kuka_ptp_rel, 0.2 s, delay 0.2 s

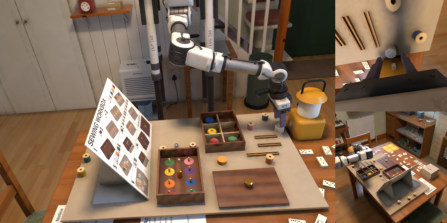R joints 7 86 -104 92 87 -66 -8, 661 371 80, -1 17 -98, -100 -5 0, 52. Torso joints 690. Base. Camera 1589 -32 789, -83 -5 -56, 1 100 -9

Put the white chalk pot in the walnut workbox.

PTP_REL {A1 -0.43, A2 -1.28, A3 -0.63, A4 -1.07, A5 -1.00, A6 0.69, A7 -0.30}
